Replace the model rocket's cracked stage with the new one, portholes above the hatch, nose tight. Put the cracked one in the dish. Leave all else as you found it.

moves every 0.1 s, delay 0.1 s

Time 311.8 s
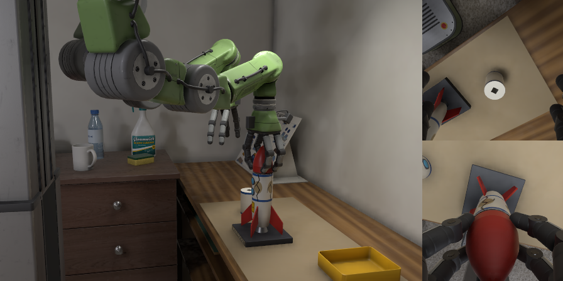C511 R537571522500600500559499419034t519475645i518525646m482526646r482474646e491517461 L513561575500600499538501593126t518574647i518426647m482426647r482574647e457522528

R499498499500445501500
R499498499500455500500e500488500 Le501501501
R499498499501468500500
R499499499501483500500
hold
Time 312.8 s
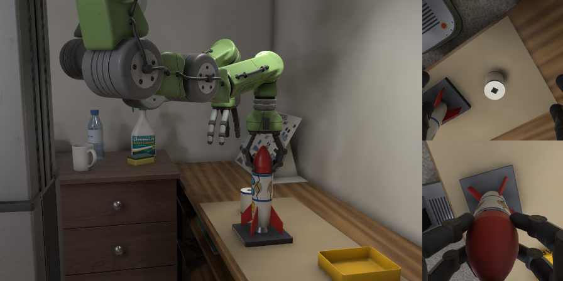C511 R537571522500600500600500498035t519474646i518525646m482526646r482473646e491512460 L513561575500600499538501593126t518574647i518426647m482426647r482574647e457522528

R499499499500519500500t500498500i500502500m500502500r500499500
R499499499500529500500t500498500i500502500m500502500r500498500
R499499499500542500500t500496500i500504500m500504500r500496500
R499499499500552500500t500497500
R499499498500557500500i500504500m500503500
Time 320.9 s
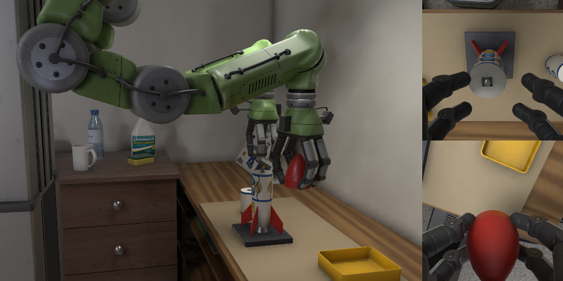C511 R548563455500600501554500416034t519475646i518526646m482526646r482475646e478518427 L536564523500600500479500598053t518538647i518468646m482468646r482532646e461520518

R507499445499525500500e499501489
R507499447499524500500e502500490 Li500498500m500498500
R507498451499522500500e504500492 Lr500501500
R505498463499517500500e504501494 Le501499500
R503499476499511500500
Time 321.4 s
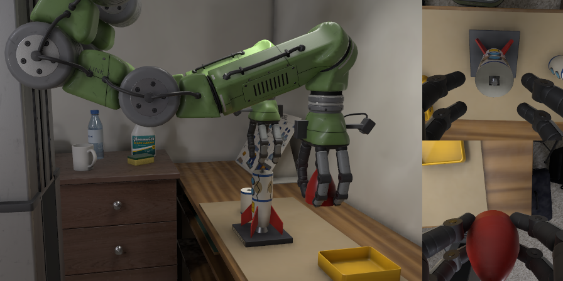C511 R552562427500600501514501401034t519475646i518526646m482526646r482475646e477518421 L537564522500600500478500597058t518537647i518463647m482463647r482536647e462520518

R501499489499505500500
R499500497
hold
hold
hold
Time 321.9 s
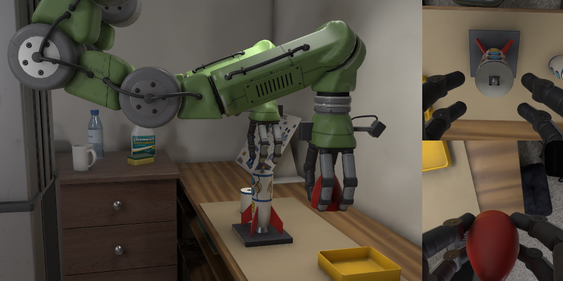C511 R553562423500600500507500400034t519475646i518526646m482526646r482475646e478518420 L537564522500600500478500597058t518537647i518463647m482463647r482537647e462520518

hold
L499500501
R499499501
hold
R499499501
hold
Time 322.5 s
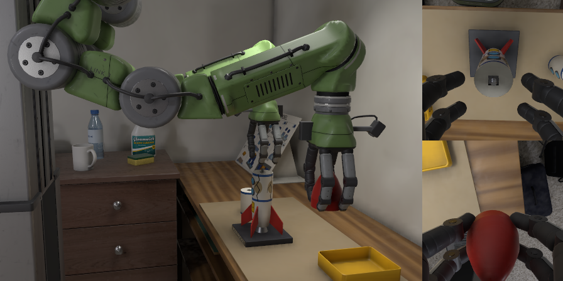C511 R553562423500600500507500400034t519475646i518526646m482526646r482475646e478518420 L537564522500600500478500597058t518537647i518463647m482463647r482537647e462520518

hold
L499503500t500498500i500503500m500503500r500497500
L499507500t500491499i500513498m500513498r500487498
L499513500t500497499i500505499m500505499r500495499
L499518500500499500500t500501500i500499500m500499500r500501500
L499520501t500504501r500506501
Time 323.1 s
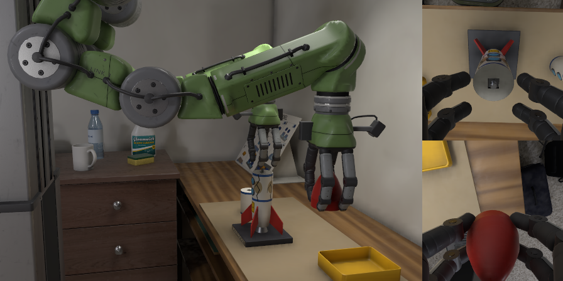C511 R553562423500600500507500400034t519475646i518526646m482526646r482475646e478518420 L537568522500600500478500597044t518531646i518471646m482471646r482529646e461522518

L499519501
L499515500
L499509500
L499504499
L498501500
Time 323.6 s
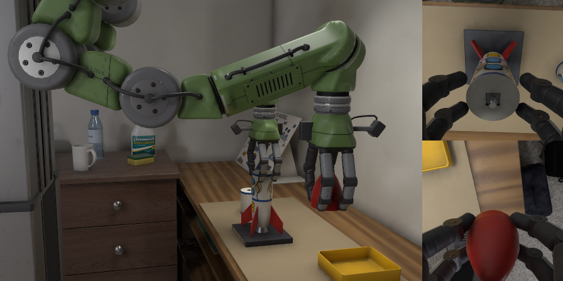C511 R553562423500600500507500400034t519475646i518526646m482526646r482475646e478518420 L537577522500600500477500597054t518535647i518465647m482465647r482534647e461526518

hold
hold
Lt500496500i500503500m500503500r500497500
Lt500494500i500505500m500505500r500495500
Lr500495500
Lt500494499i500505500m500505500r500495500
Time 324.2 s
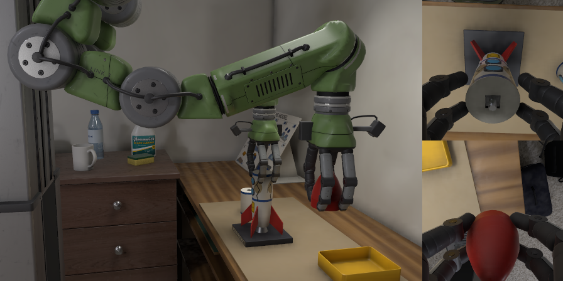C511 R553562423500600500507500400034t519475646i518526646m482526646r482475646e478518420 L537577522500600500477500597049t518532647i518467647m482467647r482533647e460526518

Lt500494500i500505500m500505500r500495500
Lt500494500i500505500m500505500r500495500
Lt500500499i500505500m500501500r500495500
Lt500494498i500508498m500508498r500492498
Lt500488496i500517495m500518495r500483495
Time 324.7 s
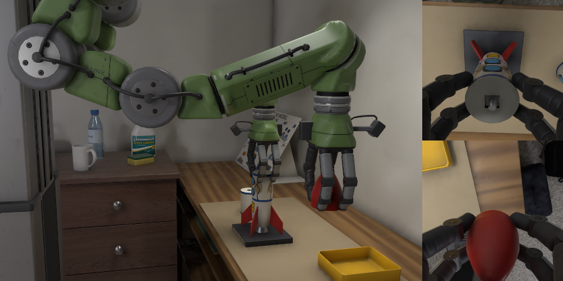C511 R553562423500600500507500400034t519475646i518526646m482526646r482475646e478518420 L537577522500600500477500597039t518527647i518472647m482471647r482528647e461526518

Lt500482494i500524491m500525491r500476491
Li500523492m500524492
L499496500t500484495m500523492
L499492500
L499484500
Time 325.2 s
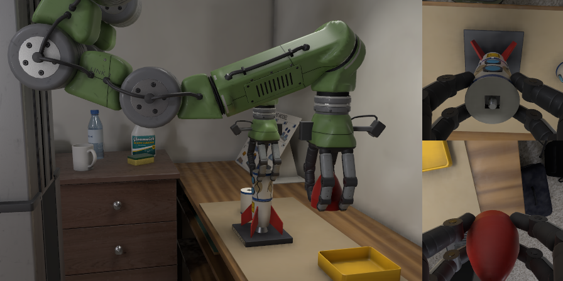C511 R553562423500600500507500400034t519475646i518526646m482526646r482475646e478518420 L537576522500600500477500597035t519525646i518474646m482474646r482526646e461526518

L499477500
L499471500
L499467499
L499466499499499500500e506484500
L500468498499498500500e508488500
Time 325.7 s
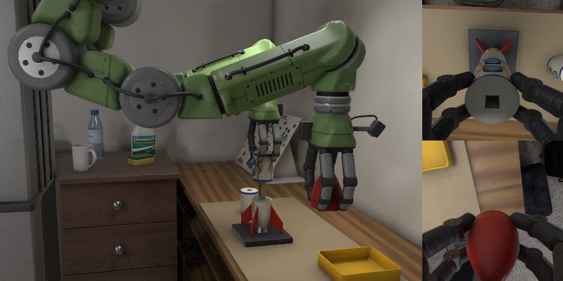C511 R553562423500600500507500400034t519475646i518526646m482526646r482475646e478518420 L537562522500600500477500597035t519525646i518474646m482474646r482526646e462520518

L505474493500494500500e512490499
L511483486500490501500e517492497
L519495475500485501500
L525505468500482500500
L527515465500482499500
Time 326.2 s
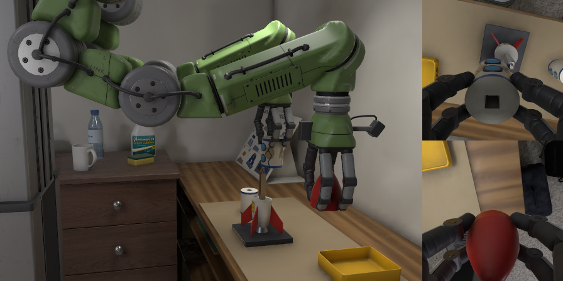C511 R553562423500600500507500400034t519475646i518526646m482526646r482475646e478518420 L543554514500600500459500591035t519525646i518474646m482474646r482526646e469514517

L527523464500482499500
L526527464499481499500
L525529466499481499500
L525531467500481499500
L526531466500481499500
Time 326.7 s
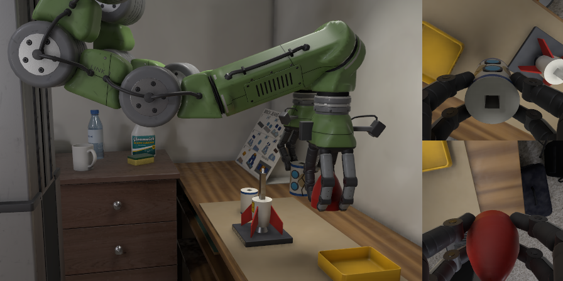C511 R553562423500600500507500400034t519475646i518526646m482526646r482475646e478518420 L559567495499600500430499571035t519525646i518474646m482474646r482526646e483516510

L526531466500481498500
L526531467500481498500
L525530467499482498500
L524528468499483498500
L519522475499486498500
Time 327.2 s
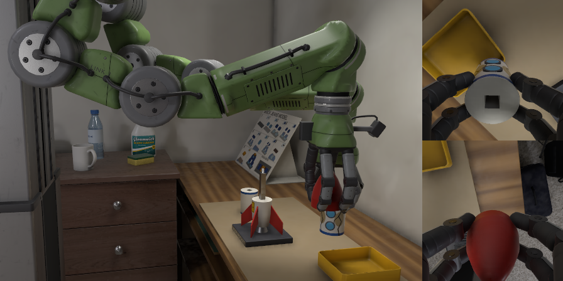C511 R553562423500600500507500400034t519475646i518526646m482526646r482475646e478518420 L573584477499600500409499542035t519525646i518474646m482474646r482526646e498514500

L513515484500490498500
L506508493
L501502499499499499500
Rt500515495i500477491
hold
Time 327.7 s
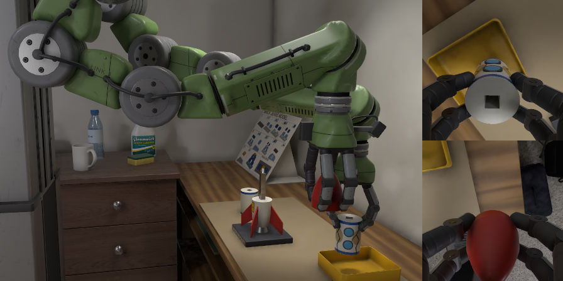C511 R553562423500600500507500400034t519475646i518526646m482526646r482475646e478518420 L579590470500600500405500531035t519525646i518474646m482474646r482526646e507510495

hold
hold
hold
L498499501t499485495i501523492m501523492r501478492
Li501523492m501523492r501478492
Li501523492m501522492r501478492
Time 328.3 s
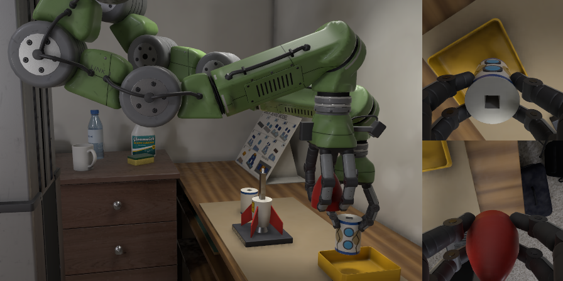C511 R553563423500600500507500400034t519475646i518525646m482525646r482474646e478518420 L579590470500600500405500531035t519525646i518474646m482474646r482526646e507510495

Li501523492m501523492r501478492
Li501523492m501523492r501478492
L499500501i501523492m501522492r501478492
L499503501i501523492m501522492r501478492
L498509501i502523492m502522492r502478492
L498515501i502523492m502522492r502478492
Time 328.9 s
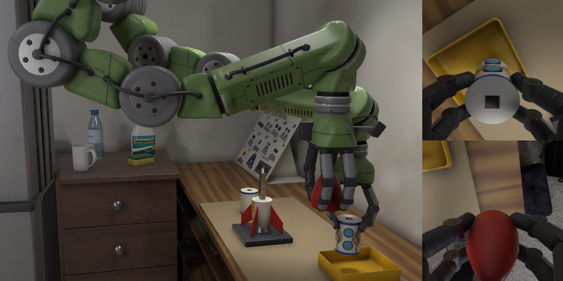C511 R553562423500600500507500400034t519475646i518525646m482525646r482474646e478518420 L579591470500600500405500531035t519525646i518474646m482474646r482526646e507510495

L499517501i502523492m502522492r502478492
L499518501i502523492m502522492r502478492
L498516501i502523492m502522492r502478492
L498511501i502523492m502522492r502478492
L499506501i502523492m502522492r502478492
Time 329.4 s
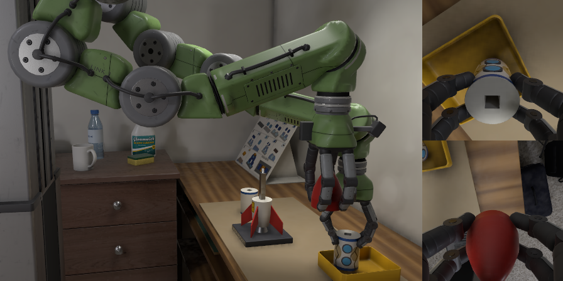C511 R553563423500600500507500400034t519475646i518525646m482525646r482474646e478518420 L579601471500600500405500531035t519525646i518474646m482474646r482526646e510511494

L498503501i502523492m502522492r502478492
L498501501i502523492m502522492r502478492
Li502523492m502522492r502478492
Li502523492m502522492r502478492
Li502523492m502522492r502478492
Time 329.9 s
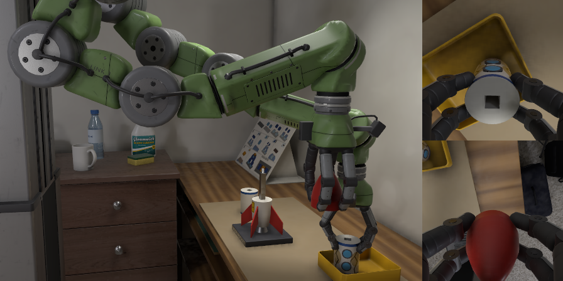C511 R553562423500600500507500400034t519475646i518525646m482525646r482474646e478518420 L579603471500600500405500531035t519525646i518474646m482474646r482526646e511511494

Li502523492m502522492r502478492
Lt499492498i501512497m501512497r501488497
Lt500499500i500501500m500500501r500499500
Lt500501500i500499500m500499500r500501500
Lt500501500i500499500m500499500r500501500
Rt499515495i501477492m501477491r501522492 Lt500502500i500498500m500498500r500502500
Lt500503500i500498500m500498500r500502500
Lt500510500i500491500m500491500r500509500
Lm500491500r500509500
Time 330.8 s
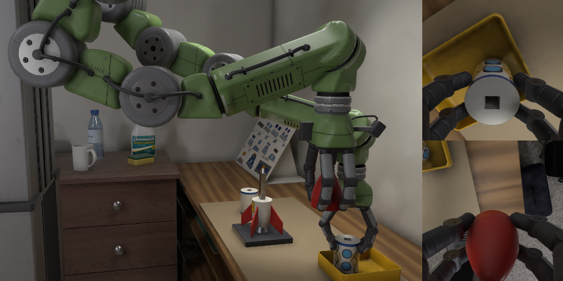C511 R553563423500600500507500400034t519475646i518525646m482525646r482474646e478518420 L579603471500600500405500531043t519529646i518470646m482470646r482529646e510511494

Li500494500m500494500r500507500
hold
L498497501500499500500
L498493501500497500500
L498488501500495500500t499500500
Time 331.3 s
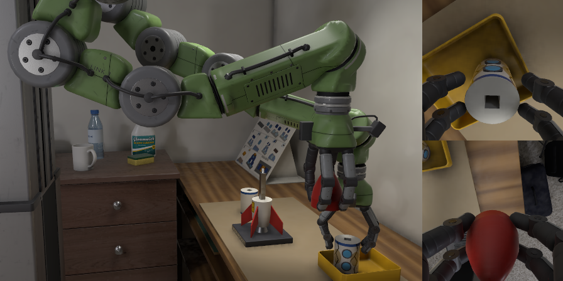C511 R553562423500600500507500400034t519475646i518525646m482525646r482474646e478518420 L579602471500600500405500530057t519537646i518464646m482463646r482537646e510511494

L498482502500492500500e494504503
L496477508500490500500
Ri501478492m501478492r501522492 L493476518500489500500
L489476529500489500500
L485477541500488500500
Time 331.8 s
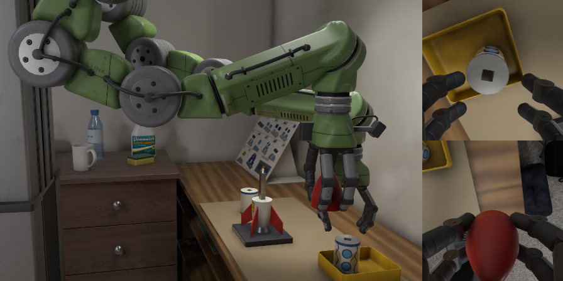C511 R553563423500600500507500400034t519475646i518525646m482525646r482474646e478518420 L577592475501600500401501513057t518537646i518464646m482463646r482537646e505514497

L482477548500488500500
L482477551500489501500
L482477551500489501500
L482478550501488501500
L482478550501488501500
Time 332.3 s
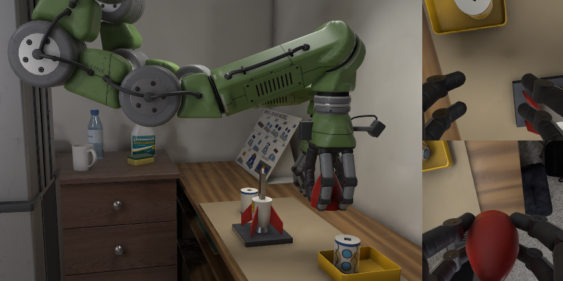C511 R553562423500600500507500400034t519475646i518525646m482525646r482474646e478518420 L568579501501600499400501491057t518537646i518464646m482463646r482537646e491517510

L483478551500488501500
L482479551500488501500
L481482550501488501500
L479490548501489501500
L477503546500489501500
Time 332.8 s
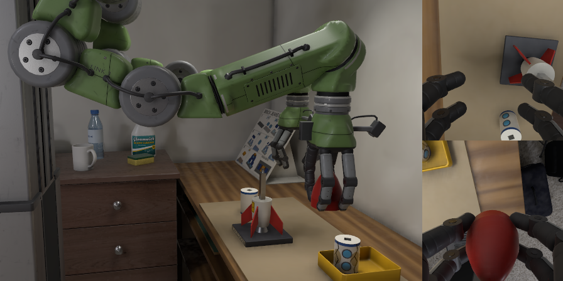C511 R553562423500600500507500400034t519475646i518525646m482525646r482474646e478518420 L558568528501600500405501469057t518537646i518464646m482463646r482537646e482515520

L475515544500488501500
L473522542501488500500
L472527541501489500500
L472528541501489500500
L472526541501488500500
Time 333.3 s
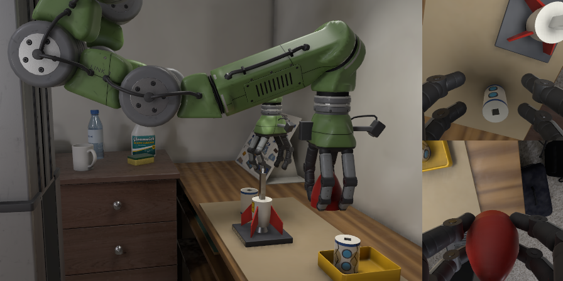C511 R553562423500600500507500400034t519475646i518525646m482525646r482474646e478518420 L544579552500600500414500449057t518537646i518464646m482463646r482537646e472519526

L473525539501489500500
Ri501477492m501478492r501522492 L478521531500491500500
Ri501477492m501478492r501522492 L485514522501494500500
Ri501478492m501478492r501522492 L491508512501497500500
Ri501478492m501478492r501522492 L496502504
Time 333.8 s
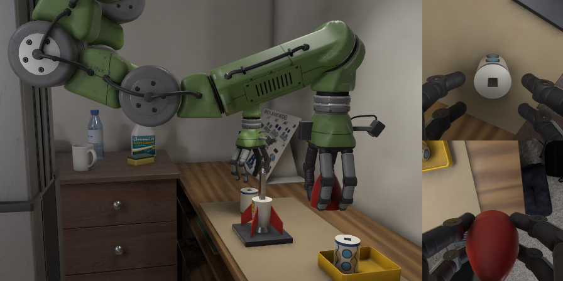C511 R553562424500600500507500400034t519475646i518525646m482525646r482474646e478518420 L533590569500600500423500436057t518537646i518464646m482463646r482537646e466524530

Ri501478492m501478492r501522492
Ri501477492m501478492r501522492
Ri501477492m501478492r501522492
Ri501478492m501478492r501522492
Ri501478492m501478492r501522492
Ri501478492m501478492r501522492 L499500499
Ri501477492m501478492r501522492
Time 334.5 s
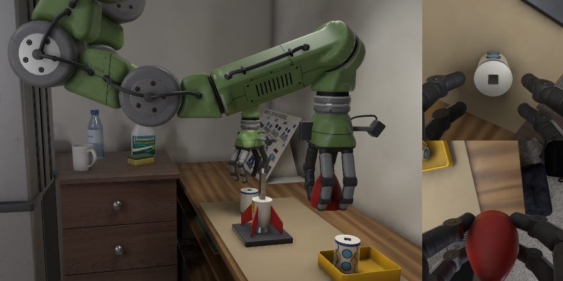C511 R553562423500600500507500400034t519475646i518525646m482525646r482474646e478518420 L532590569500600500423500436057t518537646i518464646m482463646r482537646e466525530

Ri501477492m501478492r501522492 L499499499
Ri501478492m501478492r501522492
Ri501478492m501478492r501522492
Ri501478492m501478492r501522492 L499500500
Ri501477492m501478492r501522492 L499503500500499500500
Ri501477492m501478492r501522492 L499507500
Ri501478492m501478492r501522492 L500513499
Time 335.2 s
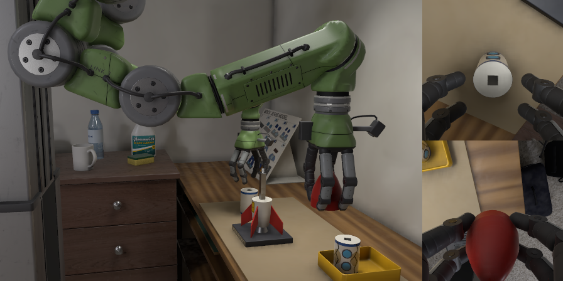C511 R553562423500600500507500400034t519475646i518525646m482525646r482474646e478518420 L532592569500600500424500435057t518537646i518464646m482463646r482537646e466525530

Ri501478492m501478492r501522492 L500518499
Ri501478492m501478492r501522492 L499520499500499500500
Ri501477492m501478492r501522492 L499520500
Ri501477492m501478492r501522492 L499515500
Ri501477492m501478492r501522492 L498509500
